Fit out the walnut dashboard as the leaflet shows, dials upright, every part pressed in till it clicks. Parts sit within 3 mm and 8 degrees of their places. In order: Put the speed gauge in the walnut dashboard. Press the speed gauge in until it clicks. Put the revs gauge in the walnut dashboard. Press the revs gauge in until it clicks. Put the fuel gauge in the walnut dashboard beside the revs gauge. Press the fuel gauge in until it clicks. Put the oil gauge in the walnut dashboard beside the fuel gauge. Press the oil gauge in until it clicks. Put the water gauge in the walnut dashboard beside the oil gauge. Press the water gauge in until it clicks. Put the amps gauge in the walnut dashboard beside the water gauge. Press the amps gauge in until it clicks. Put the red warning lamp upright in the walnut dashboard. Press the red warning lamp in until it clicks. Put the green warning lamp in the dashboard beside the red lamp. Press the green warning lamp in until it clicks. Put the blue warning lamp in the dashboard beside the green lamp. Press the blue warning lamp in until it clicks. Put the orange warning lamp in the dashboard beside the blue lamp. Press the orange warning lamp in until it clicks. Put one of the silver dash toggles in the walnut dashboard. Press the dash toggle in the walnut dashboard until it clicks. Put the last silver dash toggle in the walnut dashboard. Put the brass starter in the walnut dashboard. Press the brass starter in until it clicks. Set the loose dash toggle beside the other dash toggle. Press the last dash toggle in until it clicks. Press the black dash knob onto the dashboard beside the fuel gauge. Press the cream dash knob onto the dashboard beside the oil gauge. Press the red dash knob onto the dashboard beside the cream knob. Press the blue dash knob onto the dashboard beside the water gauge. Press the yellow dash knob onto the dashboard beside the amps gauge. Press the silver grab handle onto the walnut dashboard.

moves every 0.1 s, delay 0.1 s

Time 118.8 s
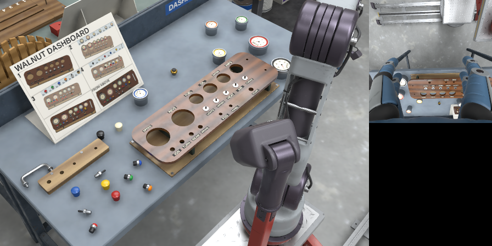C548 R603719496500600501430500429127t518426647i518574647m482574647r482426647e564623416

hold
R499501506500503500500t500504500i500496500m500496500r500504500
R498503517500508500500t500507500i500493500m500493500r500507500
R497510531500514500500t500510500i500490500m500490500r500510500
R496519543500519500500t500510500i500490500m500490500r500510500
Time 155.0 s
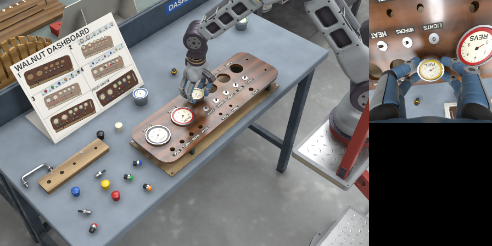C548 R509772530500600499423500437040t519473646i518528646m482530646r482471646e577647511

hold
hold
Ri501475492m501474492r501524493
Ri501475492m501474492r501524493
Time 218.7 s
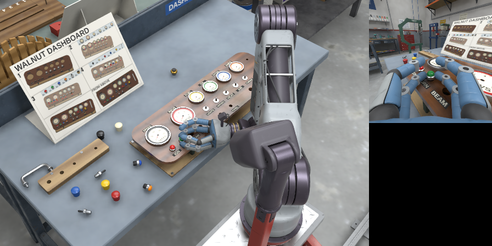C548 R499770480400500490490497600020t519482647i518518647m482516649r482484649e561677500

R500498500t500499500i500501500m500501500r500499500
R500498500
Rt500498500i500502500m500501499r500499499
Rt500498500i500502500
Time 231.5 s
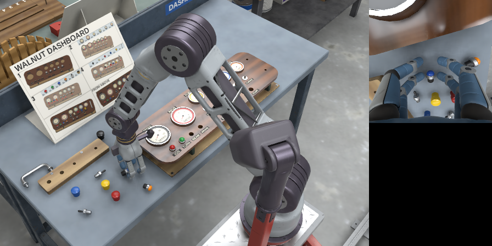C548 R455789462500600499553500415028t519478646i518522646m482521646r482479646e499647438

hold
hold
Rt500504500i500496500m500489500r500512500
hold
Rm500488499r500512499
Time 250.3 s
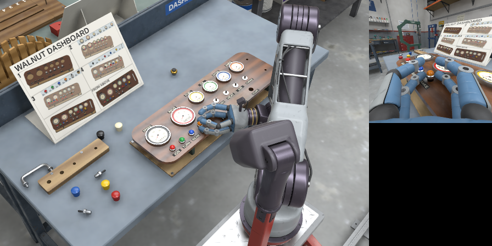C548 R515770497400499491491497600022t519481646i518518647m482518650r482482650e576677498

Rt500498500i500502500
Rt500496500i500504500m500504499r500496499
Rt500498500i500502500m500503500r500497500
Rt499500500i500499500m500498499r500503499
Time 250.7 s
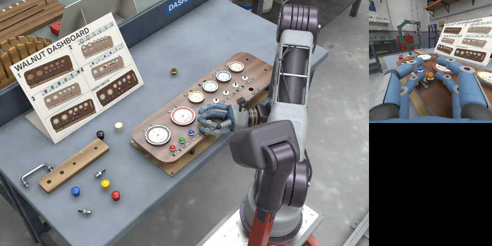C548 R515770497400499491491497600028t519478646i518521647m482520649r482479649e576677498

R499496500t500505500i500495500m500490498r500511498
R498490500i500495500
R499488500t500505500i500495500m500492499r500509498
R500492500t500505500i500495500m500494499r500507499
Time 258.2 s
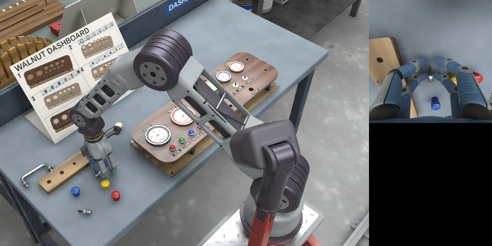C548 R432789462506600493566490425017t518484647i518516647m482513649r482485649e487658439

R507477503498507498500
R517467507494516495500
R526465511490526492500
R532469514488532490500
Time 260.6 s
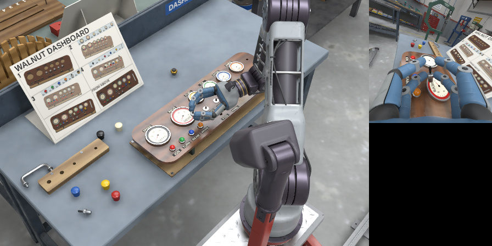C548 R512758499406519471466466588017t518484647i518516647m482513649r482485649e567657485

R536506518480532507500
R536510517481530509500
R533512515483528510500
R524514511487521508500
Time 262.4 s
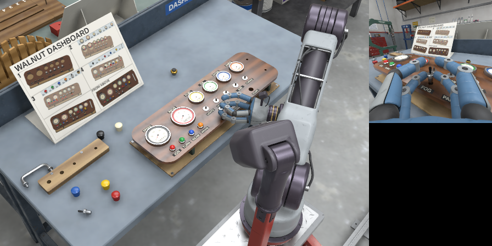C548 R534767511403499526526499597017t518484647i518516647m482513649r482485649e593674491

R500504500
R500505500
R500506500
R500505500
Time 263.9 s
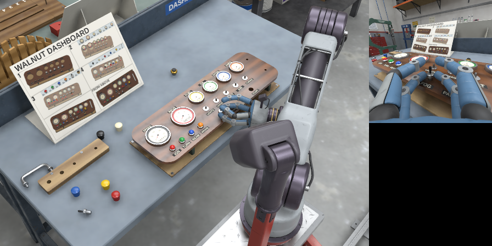C548 R534769511403499526526499597020t518482647i518518647m482516649r482483649e593676492

Rt500498500i500502500r500497500
Rt500501500i500499500m500499499r500501499
R499498500t500505500i500495500m500492498r500509498
R497496500t500505500i500495500
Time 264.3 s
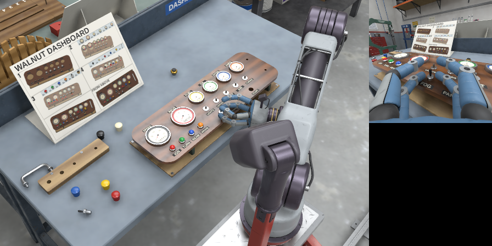C548 R534769511403499526526499597023t518481647i518519647m482517648r482482648e593676492

R497495500t500505500i500495500m500494499r500507499
R499495501t500505500i500495500
R500498501t500505500i500495500
R500502500t500502499i500496498m500495498r500505498
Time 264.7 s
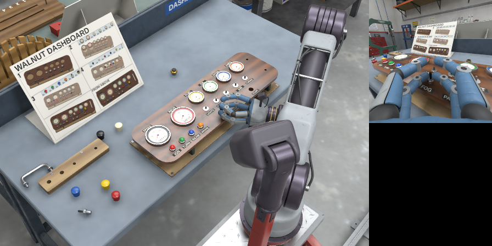C548 R533767511403499526526499597010t518488647i518513647m482510647r482490647e592674491

R500504500t500507496i500488494m500486494r500514494
R500504500t500501500i500498500m500499500r500501500
R500504500i500501502m500501500
R500504500m500502501r500499501
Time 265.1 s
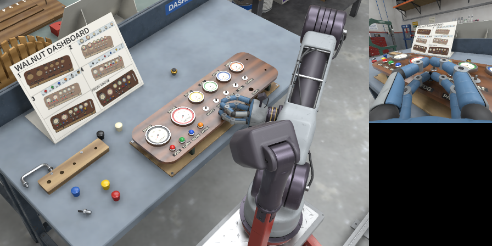C548 R533769511403499526526499597000t518491645i518507645m482508646r482491646e592675492

R500505500
R499506500
R499506500
Rr500499500
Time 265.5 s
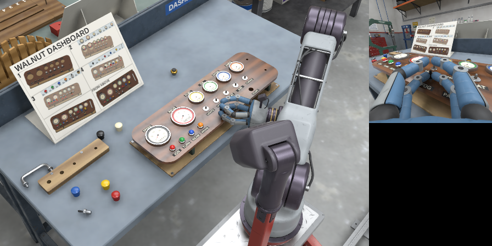C548 R533769511403498526526499597003t518490646i518509647m482509646r482491647e593676493

hold
Rm500502500
Ri500501500r500499500
R497496499498498499500t500496500i500504500m500506501r500495500
R495482498496496499500t500493500i500508500m500511501r500490500
R486472492491488497500t500493500m500512501r500490500
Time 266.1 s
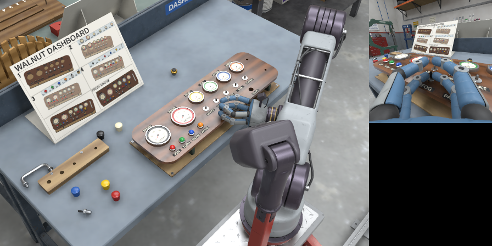C548 R532766510403500523523502597010t518487646i518513646m482514647r482487647e591672491

R475471485484479495500m500506500r500495500
R466477481479473492500m500500499r500499500
R462485479477472488500r500501500
R459493477477472484500
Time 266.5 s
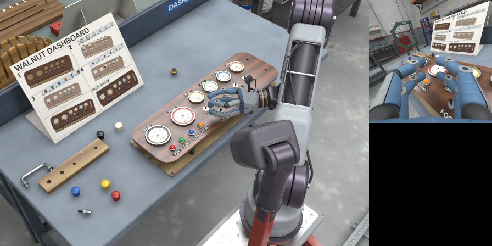C548 R518756502402513485490530595019t518483646i518517647m482519646r482482646e574658484

R457497475479473481500
R455500473481474477500m500499500
R453502470484475473500
R451505468489477470500
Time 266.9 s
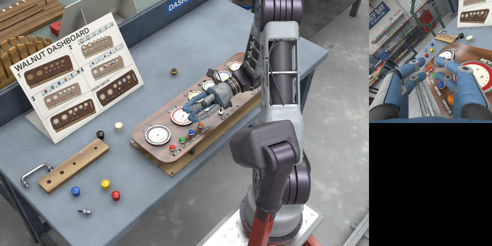C548 R499757488424532443472562573019t518483646i518517647m482518646r482482646e551653480

R449507466493479468500
R449509464498482467500
R449510462503484466500
R449511461508487468500
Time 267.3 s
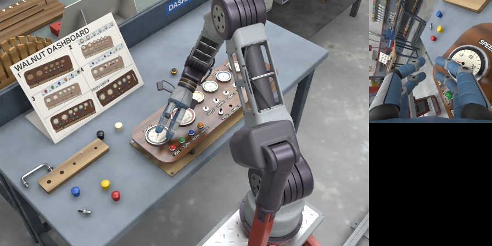C548 R478761472467557425488576564019t518483646i518517647m482518646r482482646e525650469

R449513460513489470500
R450513459518492474500
R450513459522494478500
R451514459524496482500
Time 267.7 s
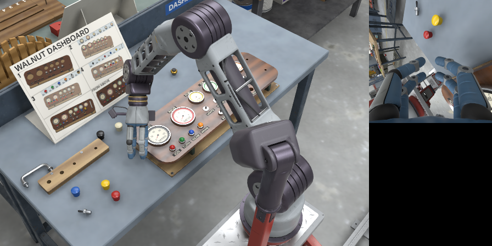C548 R457767455504580440506559580019t518483646i518517647m482518646r482482646e504649451

R451515459526498487500
R452515459527500494500
R453515458527502500500
R455517459524503505500
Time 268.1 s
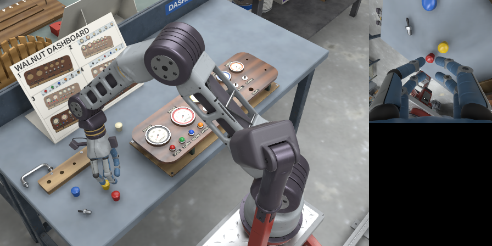C548 R436775438516596476511523597019t518483646i518517647m482518646r482482646e491651430

R457518461521503510500
R466516470515503511500
R478513480509502509500
R488510490505501506500
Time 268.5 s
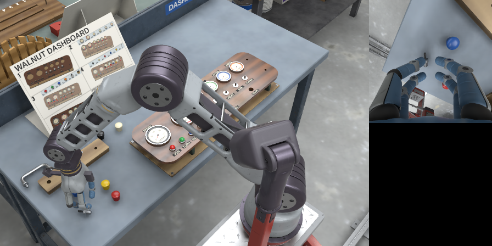C548 R421781425503600498514501599019t518483646i518517647m482518646r482482646e486653416

hold
R499501500
hold
hold
hold
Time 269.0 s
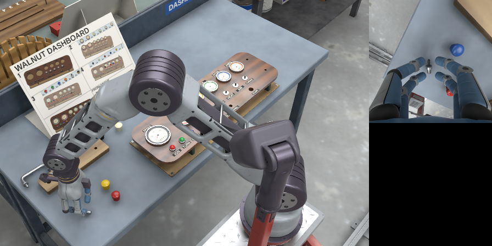C548 R419783424500600500514500599019t518483646i518517647m482518646r482482646e485653415

hold
R497505499500501500500
R495510498
R495512498500501500500
R496510499
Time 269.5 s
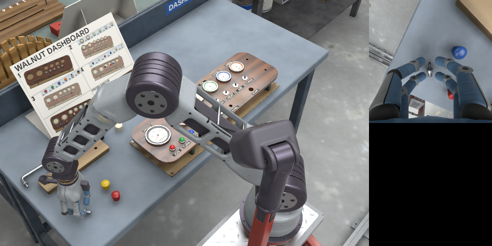C548 R418786423500600500515500599019t518483646i518517647m482518646r482482646e483656415

R498509499
R499507499
R500506500
R500504501
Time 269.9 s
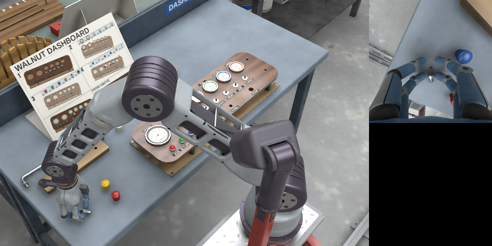C548 R417789423500600500515500599019t518483646i518517647m482518646r482482646e481658415

hold
hold
hold
Rt500501500i500499500m500489499r500512499
hold
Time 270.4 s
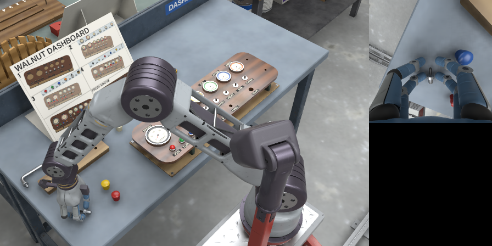C548 R417790423500600500515500599019t518483646i518517647m482516646r482484647e480658415

Rm500488499r500512499
Rm500487498r500515497
Rm500486496r500515495
hold
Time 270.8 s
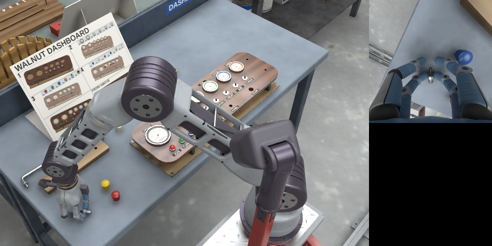C548 R417789423500600500515500599017t518484646i518516647m482515649r482486649e481658415

Rm500485495
Rr500515495
hold
hold
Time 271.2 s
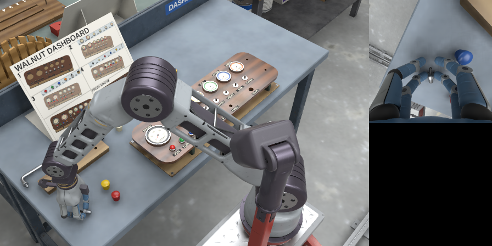C548 R417789423500600500515500599017t518484646i518516647m482514649r482486649e481658415

R504492504499500499500
R510482510498500498500
R521475522494500495500
R530475532491500492500
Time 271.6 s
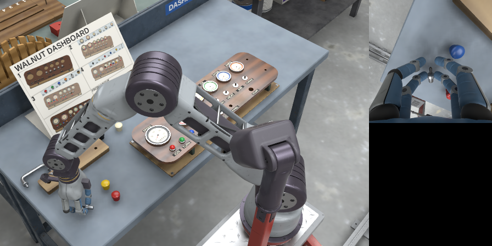C548 R422783428504600496515503599017t518484646i518516647m482515649r482486649e485654419

R537477538488499492500
R542480539485499493500
R546482540482500495500
R547484539480500498500
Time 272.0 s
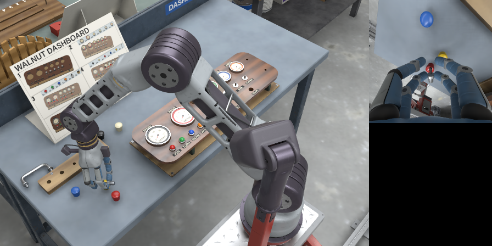C548 R440774444513596475516523596017t518484646i518516647m482515649r482486649e495649433

R548485538479500503500
R550486537478501507500
R551485536477503512500
R550486536478505517500
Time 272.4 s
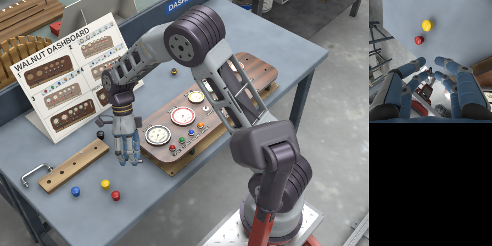C548 R461767459502583445512554583017t518484646i518516647m482515649r482486649e509646451

R550487537481507522500
R550488537484508527500
R549489538489511531500
R548490538494513533500
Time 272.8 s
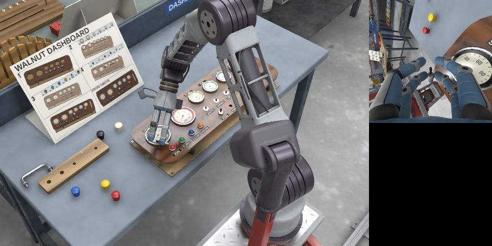C548 R482761475464562430495574567017t518484646i518516647m482515649r482486649e529647468

R548491538499515534500
R547493537504517533500
R546495536510520531500
R546497535514521529500
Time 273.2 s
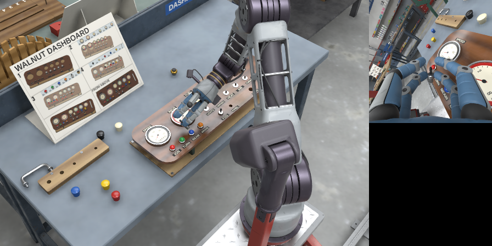C548 R502756492423537448479562575017t518484646i518516647m482515649r482486649e553651479

R547499534517522525500
R547501533519523522500
R547504531522524519500
R547508529523525516500
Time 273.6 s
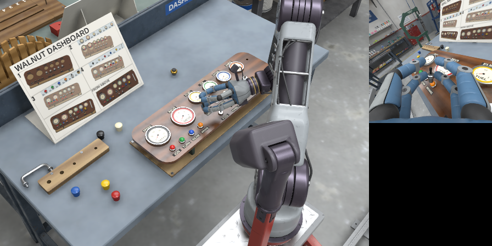C548 R522756508402516487492531595017t518484646i518516647m482515649r482486649e576658484

R547511525523526512500
R543516522521524508500
R529518514515517505500
R515517507508510502500
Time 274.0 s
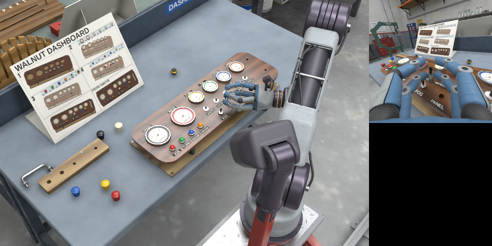C548 R540762518403501522522503597017t518484646i518516647m482515649r482486649e594669487

R506511503
R502505501501501500500
hold
hold
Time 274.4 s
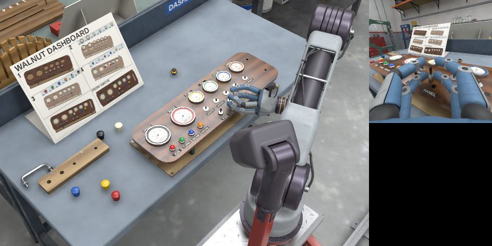C548 R542765519403500526526500597017t518484646i518516647m482515649r482486649e596672489

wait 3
R502501501
R503502502
R504503503501500499500
R503503503
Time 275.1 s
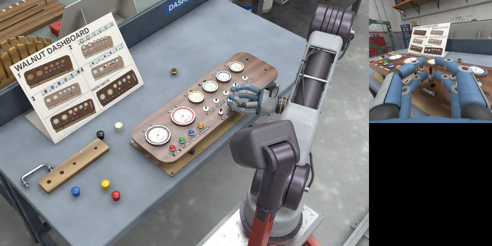C548 R543766520403500526526500597017t518484646i518516647m482515649r482486649e596673489

R502503501
R501504500
R500504500
R500505500
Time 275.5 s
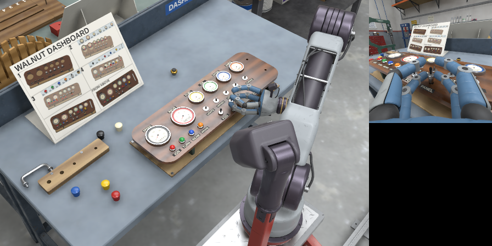C548 R544767520403501526526499597017t518484646i518516647m482515649r482486649e597674490

R500505500
R500505500
R500504500
R500503500
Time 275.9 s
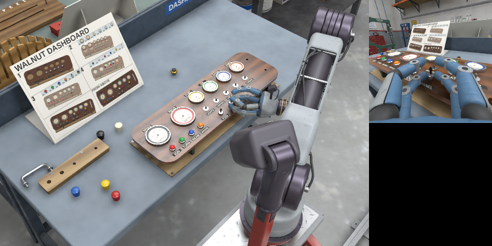C548 R543769520403501526526499597017t518484646i518516647m482515649r482486649e597676491

R500502500
hold
hold
hold
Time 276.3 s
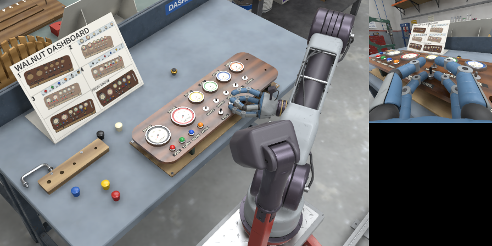C548 R543770520403501526526499597017t518484646i518516647m482515649r482486649e598677491

R500499500m500492498r500508498
Rm500499500r500501500
R500498500t500499500i500501500m500501500r500499500
R500498500
Rt500498500i500502500m500501499r500499499
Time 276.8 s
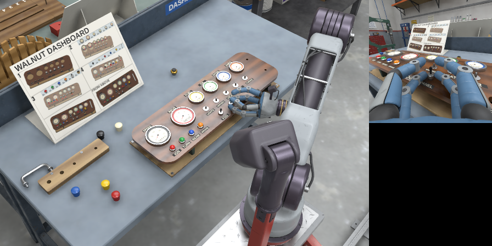C548 R543769520403501526526499597018t518483646i518517647m482517650r482484650e597676491

Rt500498500i500502500
Rt500497500i500503500m500503499r500497499
Rt500498500i500502500r500497500
Rt500501500i500499500m500497499r500502499
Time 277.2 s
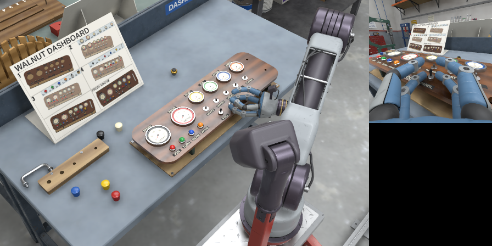C548 R543769520403501526526499597024t518480647i518520647m482519649r482482649e597676491

R499498500t500505500i500495500m500491498r500508498
R498496501
R498495501t500505500i500495500
R499496501t500505500i500495500
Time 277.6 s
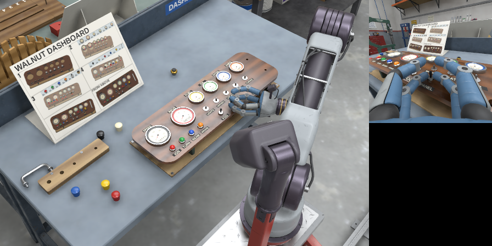C548 R543768521403501526526499597014t518485647i518515647m482511647r482489647e597675490

Rt500505500i500495500
R500501500t500502499i500496498m500495498r500505498
R500503500t500507496i500488494m500485493r500515493
R500505500t500512494i500481490m500478489r500522489
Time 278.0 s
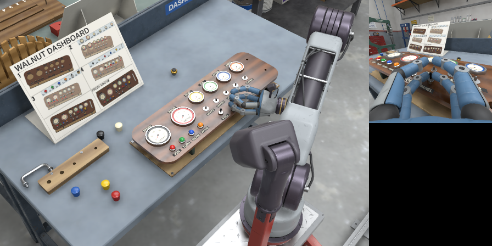C548 R543768521403501526526499597002t518491645i518508645m482508646r482491646e596675490

R500505500t500511495i500484492m500479489r500521489
R500505500t500506497i500491496m500483492r500517492
R500505500t500498500i500501500m500493497r500508497
R499506500t500495501i500506502m500497499r500503499
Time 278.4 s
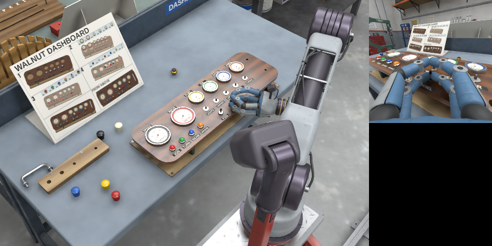C548 R543769521403500526526499597000t518492644i518505643m482507645r482492646e597676491

R499506500
Rt500501500i500499500m500492497r500509497
Rt500511495i500486493m500481490r500520490
R499505500t500519490i500474484m500470481r500531480
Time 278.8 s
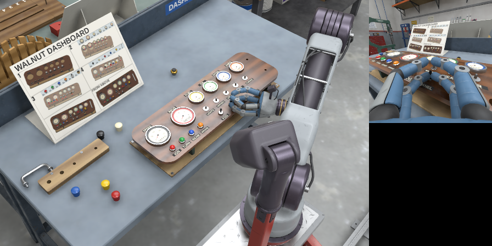C548 R543769521403500526526499597000t518492644i518505643m482507646r482492646e597676491

Rt500518490i500475484m500468479r500533478
R498497503499498499500t500512493i500482489m500474484r500527483
R495485506499495498500t500498499i500499498m500492494r500508494
R488476517498486495500t500483503i500519504m500515501r500487501
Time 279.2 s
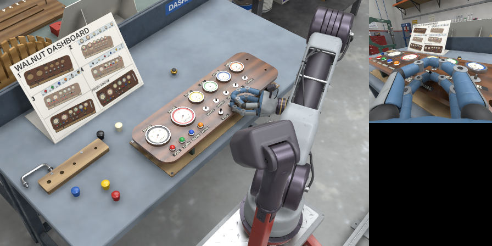C548 R543767521403502523523500597000t518493643i518504642m482504644r482494644e596674490

R477476531497476490500t500478503i500525505m500523503r500479503
R473485539496470485500t500483503m500524504r500477504
R471492542497469481500i500511502m500513502r500487502
R470499543499470477500m500504500
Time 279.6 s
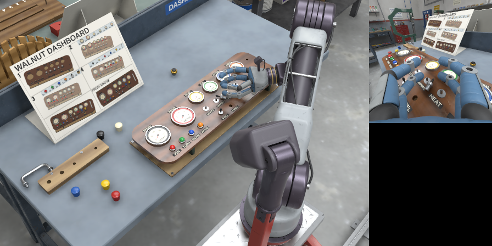C548 R532760535404523481482505598039t518472646i518527647m482527647r482473647e579670493

R469502544501473474500r500500499
R468504544505476471500t500501500
R467506544508479470500
R465508544512483469500
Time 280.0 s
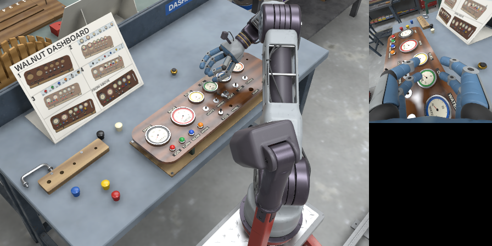C548 R519763553436560452451515586039t518473646i518527647m482527646r482473646e559680501

R464510544516485469500t500501500i500499500r500500501
R463512542521488471500
R463516541525491473500
R464519538528494476500
